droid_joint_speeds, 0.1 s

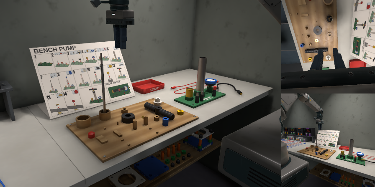R joints -35 41 -31 70 21 74 91, 641 182 277, 0 0 -100, 100 6 0, 23. Torso joints 542. Base. Camera -61 591 386, 77 -54 -34, -58 -81 0

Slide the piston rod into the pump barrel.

[-0.03, 0.18, 0.21, -0.46, -0.09, 0.21, -0.37, 0.79, 0.000, 0.000, 0.000, 0.00]
